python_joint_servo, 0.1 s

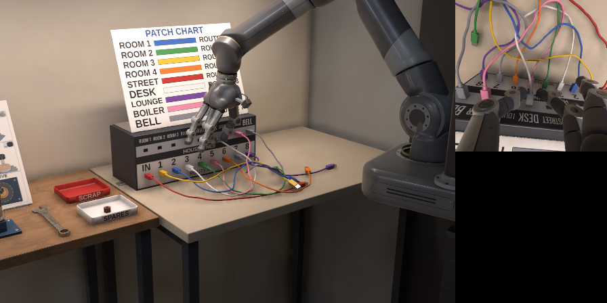R joints 11 31 24 96 -35 55 -74, 671 62 130, 17 -3 -99, 16 99 0, 17, tips 0 -20 176, 30 95 176, 0 20 178, -30 94 176. Torso joints 773. Base. Camera -402 1373 604, 59 -75 -29, -78 -62 0
arm.servo_j([0.194, 0.547, 0.418, 1.671, -0.617, 0.966, -1.288])
arm.gripper.move(0.017)
arm.move_thumb(0.000, -0.020, 0.176)
arm.move_index(0.030, 0.095, 0.176)
arm.move_middle(0.000, 0.020, 0.178)
arm.move_ring(-0.030, 0.094, 0.176)
torso.move(0.773)
base.move(0.000, 0.000, 0.000)

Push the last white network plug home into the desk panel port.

arm.servo_j([0.203, 0.507, 0.422, 1.747, -0.587, 0.872, -1.214])
arm.move_index(0.030, 0.110, 0.166)
arm.move_middle(0.000, 0.018, 0.178)
arm.move_ring(-0.030, 0.110, 0.167)
